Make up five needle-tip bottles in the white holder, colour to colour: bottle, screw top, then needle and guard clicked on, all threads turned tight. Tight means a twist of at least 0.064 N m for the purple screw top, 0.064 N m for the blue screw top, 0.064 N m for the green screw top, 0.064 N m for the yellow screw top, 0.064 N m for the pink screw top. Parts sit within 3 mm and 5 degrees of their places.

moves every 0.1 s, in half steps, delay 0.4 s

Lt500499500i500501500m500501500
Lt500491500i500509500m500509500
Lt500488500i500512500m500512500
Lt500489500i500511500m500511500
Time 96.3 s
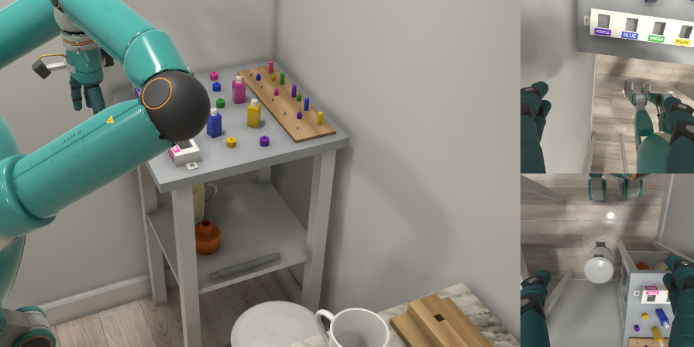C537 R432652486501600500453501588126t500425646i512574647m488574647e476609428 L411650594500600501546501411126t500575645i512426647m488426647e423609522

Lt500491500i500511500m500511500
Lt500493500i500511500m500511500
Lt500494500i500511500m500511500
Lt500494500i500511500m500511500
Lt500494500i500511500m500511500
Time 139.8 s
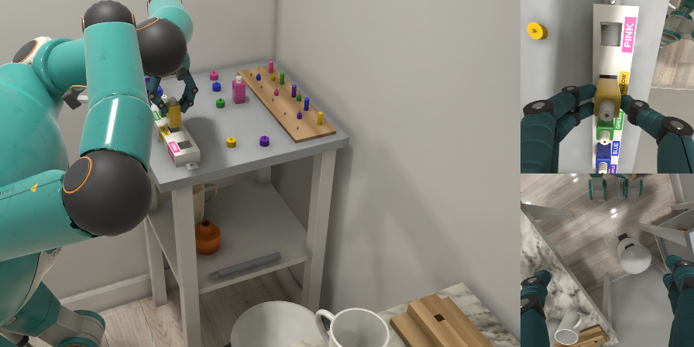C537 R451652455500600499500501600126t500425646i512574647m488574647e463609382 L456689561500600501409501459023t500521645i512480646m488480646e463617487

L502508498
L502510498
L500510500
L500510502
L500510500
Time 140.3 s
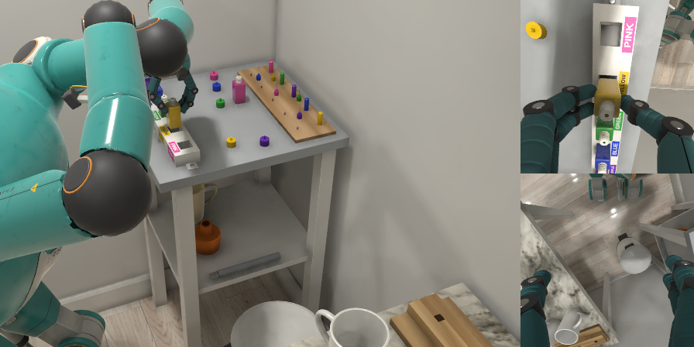C537 R451652455501600499500501600126t500425646i512574647m488574647e463609382 L456689561500600501409500458023t500521645i512480646m488480646e463618487

L500510500
L500508500
L500508500
L500510500
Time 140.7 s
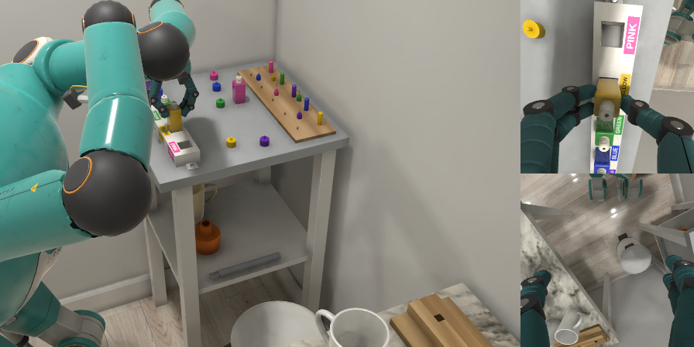C537 R451652455501600499500501600126t500425646i512574647m488574647e463609382 L457691561500600501409500458023t500521645i512480646m488480646e464619488

L500510500
L500510500
L500510500
L500508500
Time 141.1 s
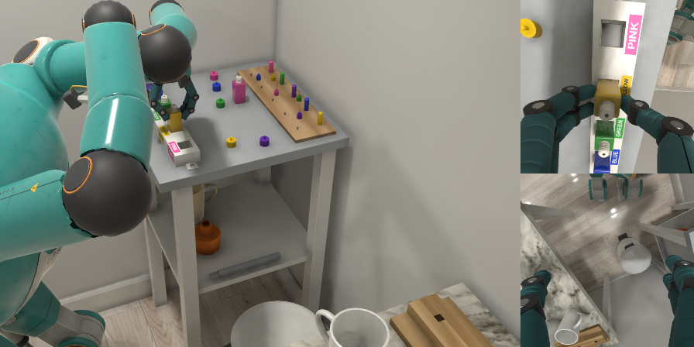C537 R451652455501600499500501600126t500425646i512574647m488574647e463609382 L457694561500600501409500458023t500521645i512480646m488480646e465620488

L500506500
L500506500
L500506500
L500504500
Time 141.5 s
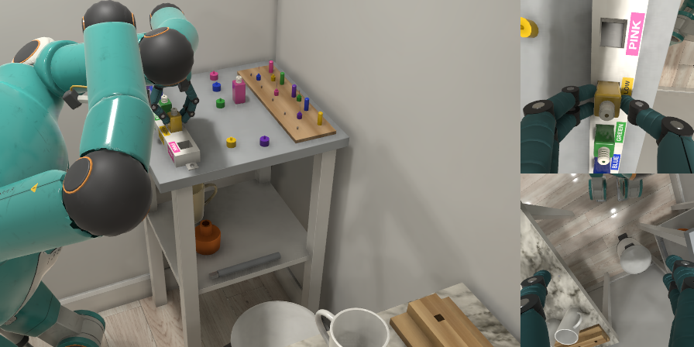C537 R451652455501600499500501600126t500425646i512574647m488574647e463609382 L457696561500600501409500458023t500521645i512480646m488480646e466622488

L500500500
hold
hold
hold
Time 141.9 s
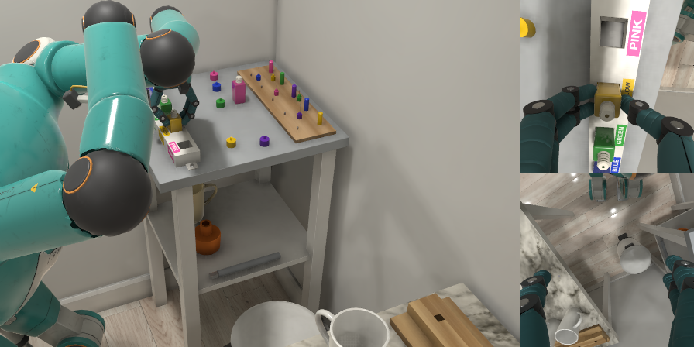C537 R451652455501600499500501600126t500425646i512574647m488574647e463609382 L457697561500600501409500458023t500521645i512481646m488480646e466623488

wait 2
Lt500490497
Lt500495499i500503499m500503499
Lt500501500i500499500m500499500
Lt500502500i500498500m500498500
Lt500503500i500497500m500497500
Lt500503500i500496500m500496500
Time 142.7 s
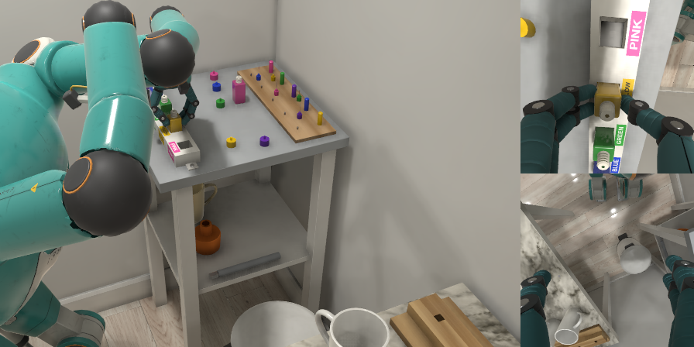C537 R451652455501600499500501600126t500425646i512574647m488574647e463609382 L457697561500600501409500458023t500521645i512480646m488480646e466623488

Lt500507500i500493500m500493500
hold
Li500495500m500495500
hold
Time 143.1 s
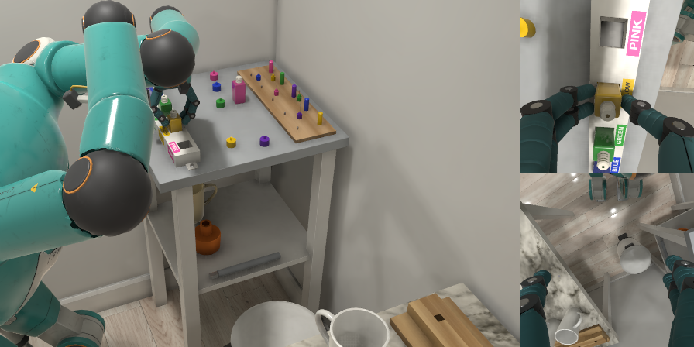C537 R451652455501600499500501600126t500425646i512574647m488574647e463609382 L457697561500600501409500458028t500524645i512478646m488478646e466623488

hold
hold
hold
L500492500
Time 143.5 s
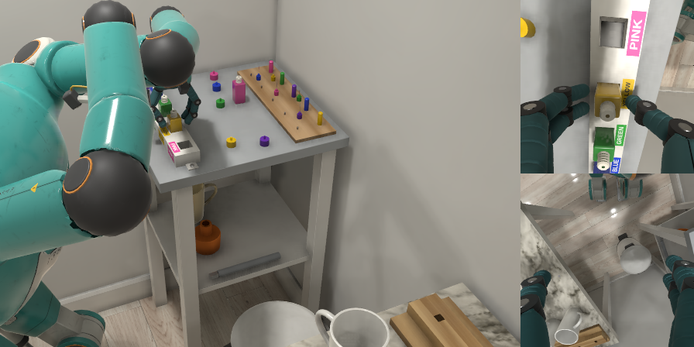C537 R451652455501600499500501600126t500425646i512574647m488574647e463609382 L457697561500600501409500458041t500530645i512471646m488471646e466623488

L500478500
L500462500
L500450500
L519452523
L548464558498502500500
L564480580498504500500
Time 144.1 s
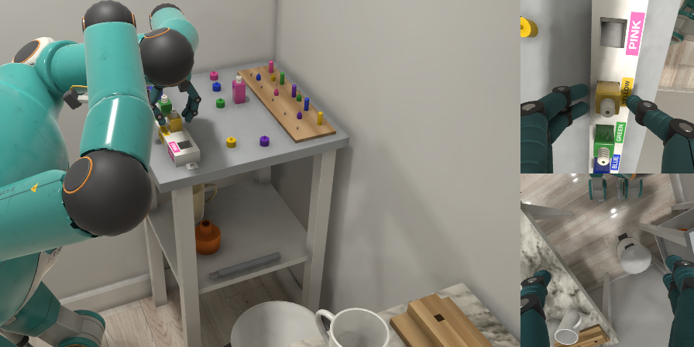C537 R451652455500600499500501600126t500425646i512574647m488574647e463609382 L457695561500600501409500458042t500530645i512471646m488471646e465621488

L565496583500506500500e533498581
L564502580500506500500e529502578
L562504578500506498500e527510578
L564506578500506498500e523514579
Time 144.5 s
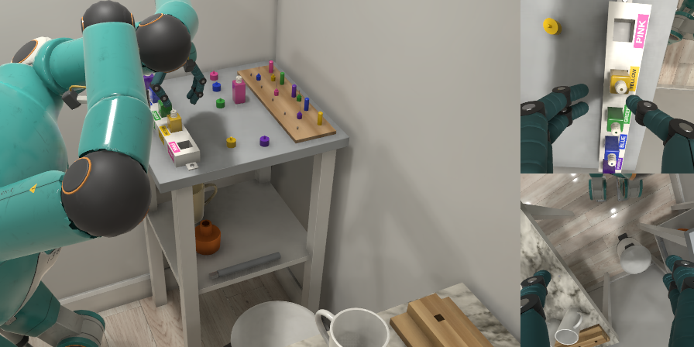C537 R451652455501600500500500600126t500425646i512574647m488574647e463609382 L463684569500600500409500459042t500530645i512471646m488471646e468616498

L564508580502506498500e519518578
L560508577502506498500e513516577
L556510570500506498500
L543512553
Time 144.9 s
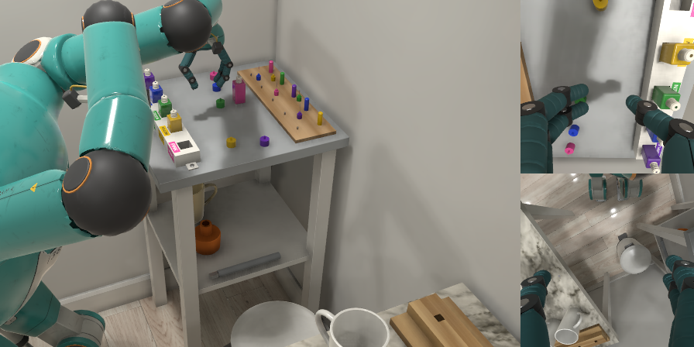C537 R451652455501600500500500600126t500425646i512574647m488574647e463609382 L476684585500600500407500463042t500530645i512471646m488471646e473617511

L527516533500504498500
L513514513
hold
L500500500
